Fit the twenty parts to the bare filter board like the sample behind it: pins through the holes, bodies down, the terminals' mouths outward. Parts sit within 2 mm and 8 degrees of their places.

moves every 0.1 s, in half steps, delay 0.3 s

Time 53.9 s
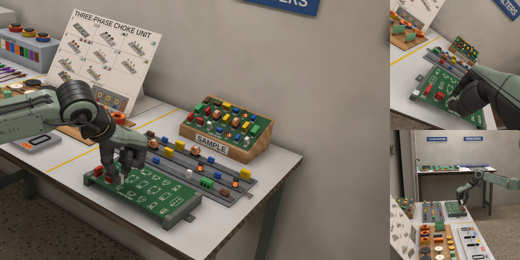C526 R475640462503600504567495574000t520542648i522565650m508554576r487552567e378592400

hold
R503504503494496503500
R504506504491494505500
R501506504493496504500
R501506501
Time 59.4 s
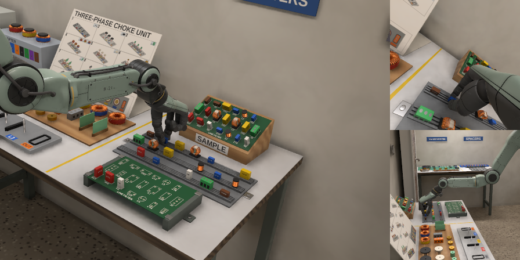C526 R498648532503600503564495576000t520540649i522564651m508552589r487548580e422580441

R497492497m500500496r500500497
R497480494t502516494i503483492m500500496r500500497
R495466480t502515495m500500496r500500497
R493454460m500500496r500501497
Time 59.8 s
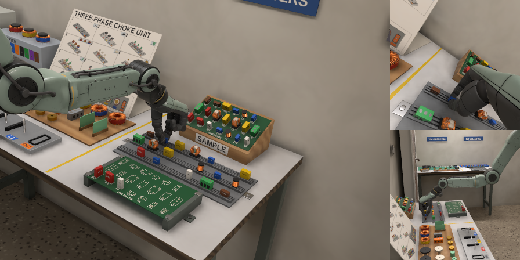C526 R497647532503600503564496576000t519544648i522566650m508553584r487548575e422580441

R486454431
R481462409m500500497r500501497
R478472387500502500500m500501497r500501497
R476478376
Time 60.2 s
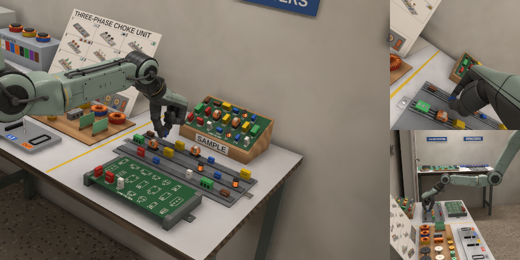C526 R495637520503600503564495576000t519544648i522566650m508553579r487549571e417584434

R473488370500502500500
R475494369r500502499
R475502369499502501500
R473508370499502501500
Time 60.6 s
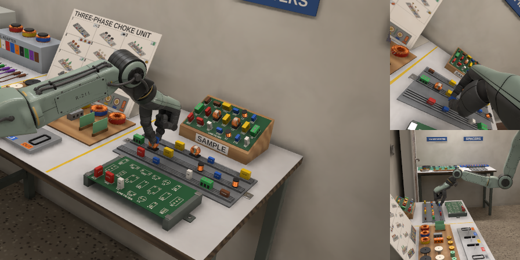C526 R490633497504600505565494575000t519544648i522566650m508554576r487550568e404591417

R477516383
R479522400497502500500
R485526427
R491530451
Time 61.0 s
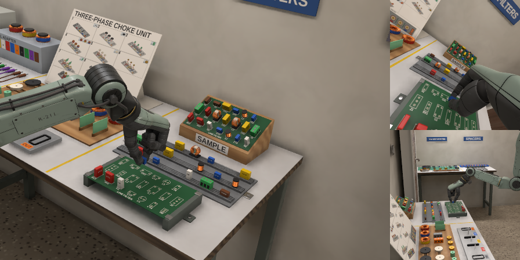C526 R484635467504600505566493575000t519544648i522566650m508554576r487552567e388592405

R495528474
R499520490
R500510497500500500500
hold
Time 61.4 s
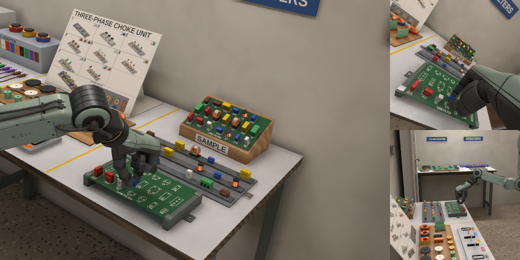C526 R482640458505600504567494574000t519544648i522566650m508554576r487552567e381592403

hold
hold
hold
R501502501497500503500
R501504501494500503500
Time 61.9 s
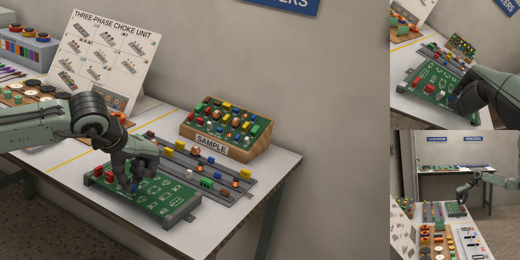C526 R482641457504600504567494574000t519544648i522566650m508554576r487552567e381592403

R501506501
R499508501
R500508500
R500508500
hold
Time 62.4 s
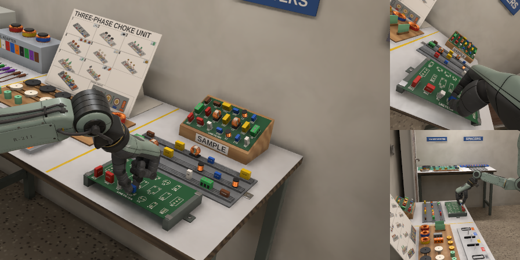C526 R482643457503600502567496574000t519544648i522566650m508554576r487552567e382592403

hold
hold
Rt501507498i501491497
R500502500t500499500i500499500
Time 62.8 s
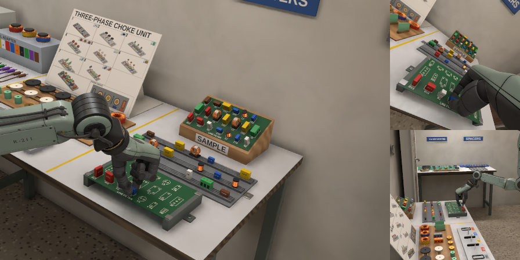C526 R482644457503600502567496574000t519544648i522566650m508554576r487552567e382592403

Ri500501500
hold
R500502500t501500500i500501500
Rt500499500i500501500
R500500500t500495500i499505500m500500501r500500501
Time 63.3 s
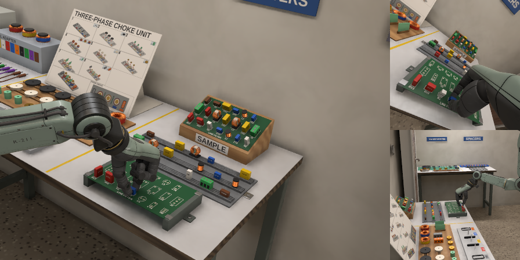C526 R482644457503600502567496574000t519542648i522568650m508554576r487552567e382592403

Rt500490500i498511499m500499506r500498505
R500496500t501490500i499511499m500499505r500499506
R501488501t501492501i499506500m500499509r500499506
R508474506t501498501r500499506
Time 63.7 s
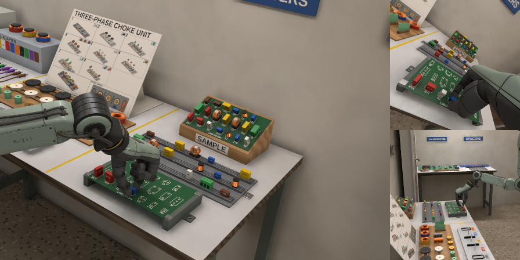C526 R482644457503600502567496574009t519536648i521574650m508553580r487551570e382592403

R519464512t500502501m500500506r500498505
R543464526t500504500i500499500r500498505
R566470540i500499500m500500503
R583482549501498501500
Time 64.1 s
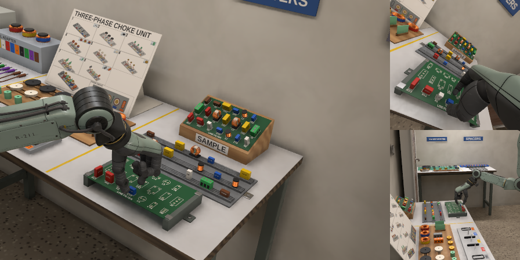C526 R484639459504600502567496574015t520532649i520578650m508552587r487549577e385592404

R592492557
R595500559
R594506558
R592512557
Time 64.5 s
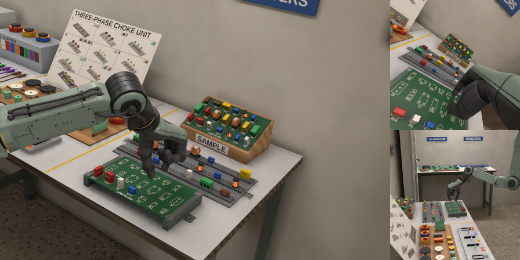C526 R504634471502600502566497575012t520534649i520578650m508552590r487548580e404591411

R591518555501500499500
R580522549
R568524541501498499500
R551524532
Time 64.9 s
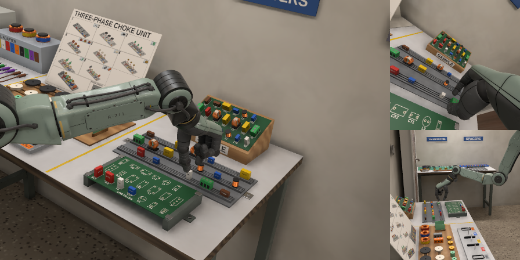C526 R524638483502600502566497575012t520534649i520578650m508552590r487548580e426584421

R536524521
R518520511
R507512505
R500508500
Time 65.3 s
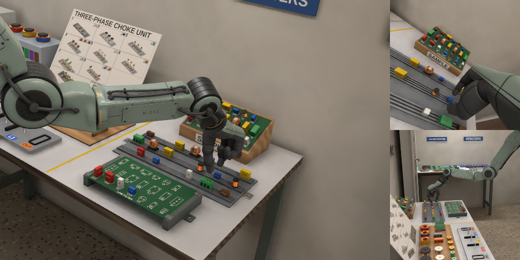C526 R535643490501600503565497576012t520534649i520578650m508552590r487548580e439577427

hold
hold
hold
hold
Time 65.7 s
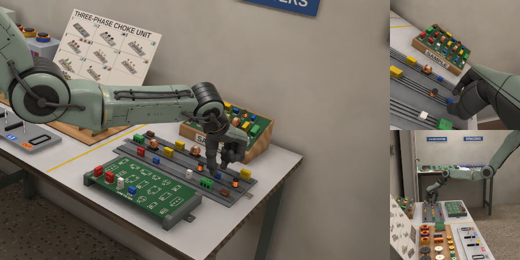C526 R535644490502600503565496576012t520534649i520578650m508552590r487548580e440576428

R500510500t500502500i501497500
R499520499t500504500i501495500
R499520499501502499500i501495500
R500512500t499504500i500495500
Rt499504500i500495500
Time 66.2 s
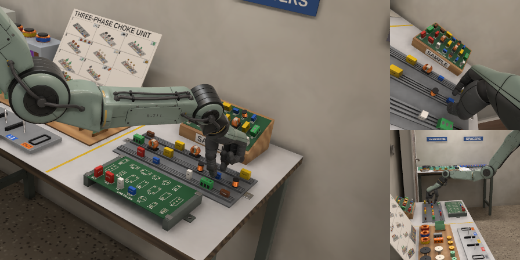C526 R535647490502600503565496576007t520537649i521574650m508552590r487548580e440576428

Rt500504500i500495500
Rt500504500i500494500
Rt500504500i501494500
Rt501500500i500498500
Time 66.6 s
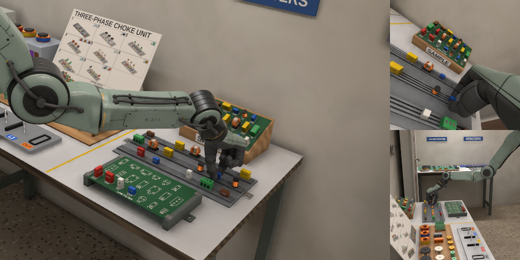C526 R535648490503600504566495575000t519541649i522569650m508552590r487548580e440576428

Rt501506498i502493497m500500499r500500499
Rt501513495i502486494m500499496r500500496
Rt501518494i503482493
R500492500i503483493m500500496r500500496
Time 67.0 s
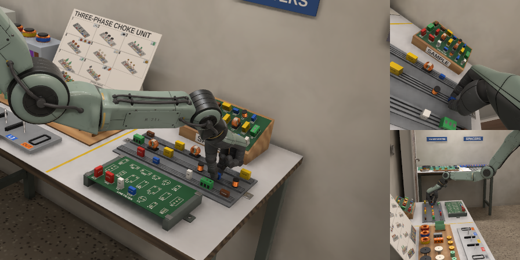C526 R535648490503600504566495575000t520542649i522567651m508552590r487548580e440576428

R497484497500502500500m500500496r500500497
R489474488500512500500t502516495i503482493m500500496r500500497
R480466478500524500500m500500496r500500497
R467466467500536500500i503483493m500500496r500501497
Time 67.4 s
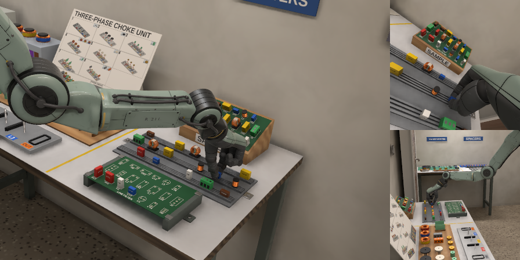C526 R535646490503600504566495575000t519544648i522566650m508552585r487548575e439577427

R458474457500546500500
R453482451499552499500m500500496r500501497
R453486451499554499500
R451488450499558501500
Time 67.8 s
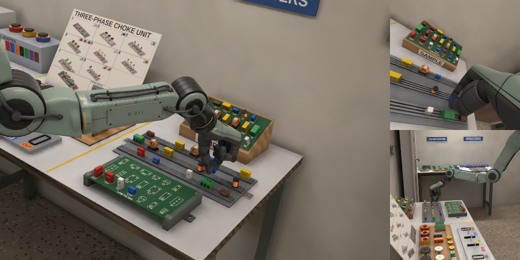C526 R527639481504600503586495551000t519544648i523566650m508552579r487549571e426584423

R449490447499560501500t503516494m500502499r500501498
R446494444499562499500
R445498442497564500500
R445500442499566501500m500501499r500501499
